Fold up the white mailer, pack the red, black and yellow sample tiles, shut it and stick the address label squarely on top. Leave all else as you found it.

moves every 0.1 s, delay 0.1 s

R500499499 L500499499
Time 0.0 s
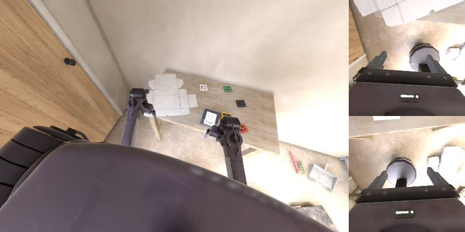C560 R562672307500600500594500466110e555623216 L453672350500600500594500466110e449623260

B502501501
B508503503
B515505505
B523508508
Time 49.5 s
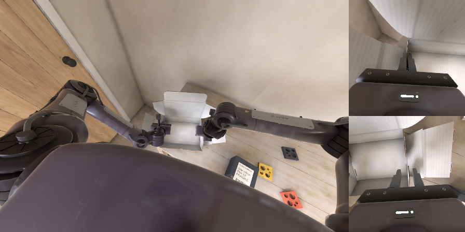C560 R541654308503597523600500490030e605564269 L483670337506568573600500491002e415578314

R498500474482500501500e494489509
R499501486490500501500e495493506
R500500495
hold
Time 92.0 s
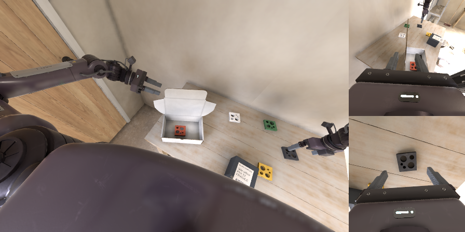C560 R672660287500600500598500481110e625558238 L483608350590543491493494400045e382549290

hold
hold
R499510500
R499523500500499499500
R499533500500498499500
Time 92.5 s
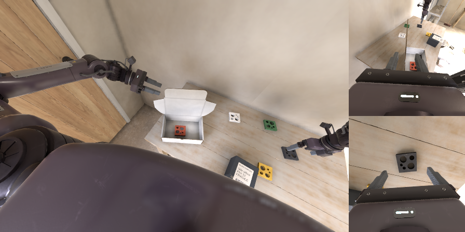C560 R672664287500600500598500481110e625559239 L483608350590543491493494400045e382549290

R500536500500498500500e484526524
R500529499e483523521
R500517500501499499460e488518514
R499508499501500499460e492511507
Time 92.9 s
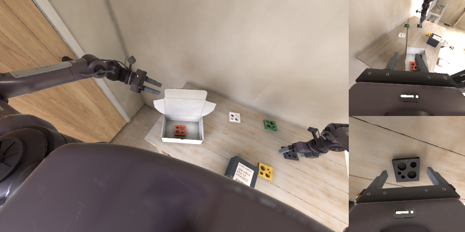C560 R672677287500600499599500484110e619569246 L483607350590543491493494400045e382549289

R498502498500500500460e495505504
R498499498500500500460e498502503
R499498499500500500460
R499499498500500500460
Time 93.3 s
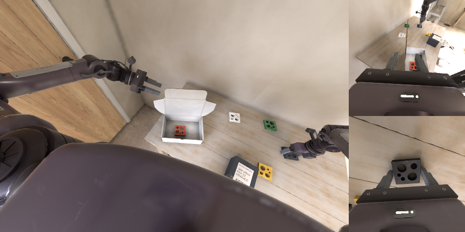C560 R672679287500600500599500484071e618571248 L483608350590543491493494400045e382549290

R498499498500500500490
R498499498500500500490
R499498498500500500490
R499493498
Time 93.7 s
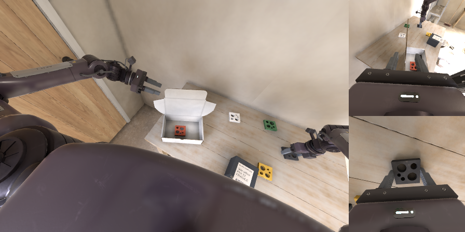C560 R672679287500600500599500484069e618571248 L483608350590543491493494400045e382549290

R499485499
R498470499
R496458499
R489455500
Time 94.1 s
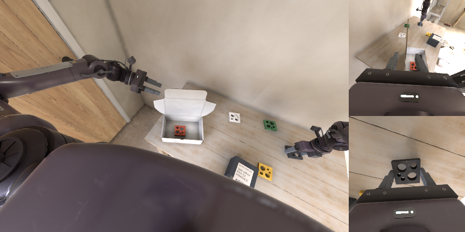C560 R672670287501600500599499484069e621565244 L483608350590543491493494400045e382549290

R479461503
R465474506
R452486510500499500500
R444494512e503494492
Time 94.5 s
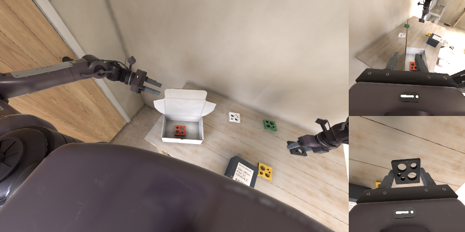C560 R660656290501600500599499484069e627554232 L483608350590543491493494400045e382549290

R440498512500499500500e501496499
R439499512
R440499512500499501500
R440499512
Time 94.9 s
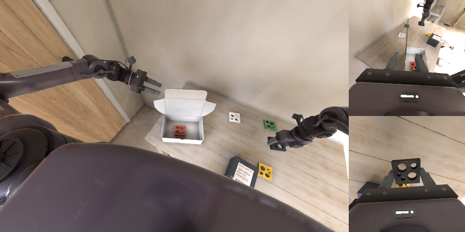C560 R634655295501600500599499485069e628552229 L483608350590543491493494400045e382549290

R440499513500499501500
R441498512500498500500e494501523
R441498512e492500527
R441498513
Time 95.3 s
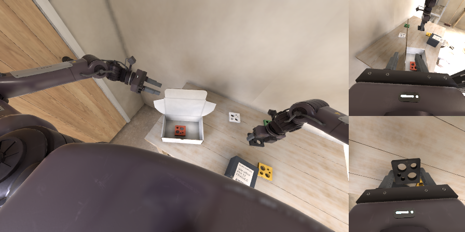C560 R608655301501600500599499487069e626554236 L483608350590543491493494400045e382549290

R441499512500499501500
R441499512
R441499512500499500500e479507538
R441499512500499500500e475505540
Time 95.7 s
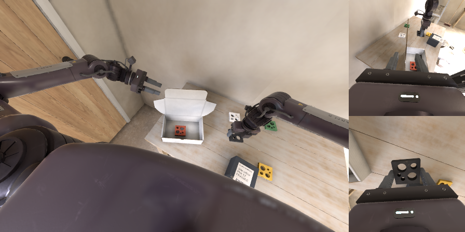C560 R582655307501600500599499488069e621556249 L483608350590543491493494400045e383549290

R441499512500498501500e472506538
R442498512e468507537
R442498512e464507536
R442499511501499500500e460509534
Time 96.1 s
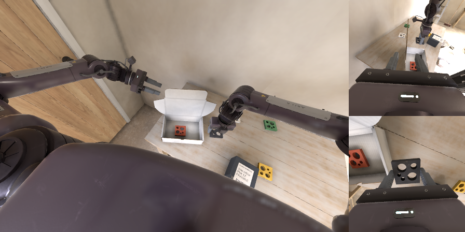C560 R556655313500600499600499490069e609559266 L483608350590543491493494400045e383549290

R441499512e455507533
R442499512500499500500
R443498512
R446502510501499501500
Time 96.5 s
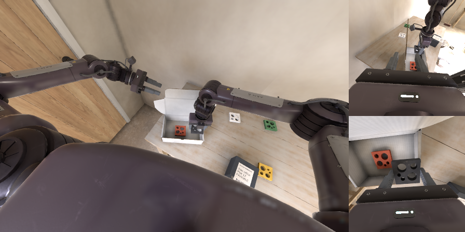C560 R530654319501600499600499492069e590562280 L483608350590543491493494400045e383549289

R452508509
R466522506500499500500
R480535503e468516503
R492539501e479517499
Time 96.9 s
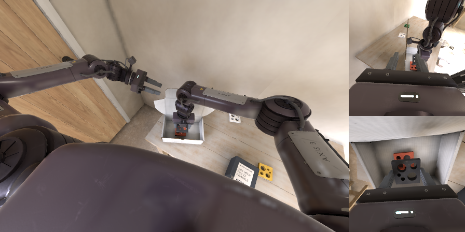C560 R511662323501600499600499493069e571566286 L483608350590543491493494400045e383549289

R499535500e486517497
R502524499
R501512498
R501504498
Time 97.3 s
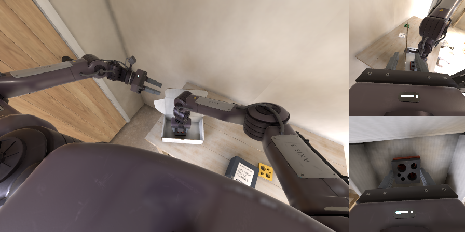C560 R510675323501600499600499493069e564573285 L483607350590543491493494400045e383549289

hold
hold
hold
R501504498501500500516
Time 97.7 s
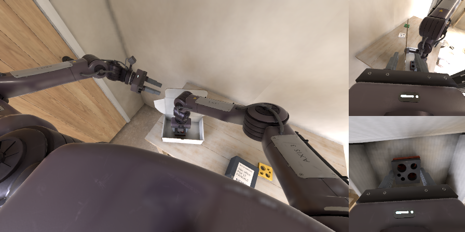C560 R510675324501600500600499493069e564573286 L483608350590543491493494400045e383549290

R501503498
R501503498500500500500
hold
hold
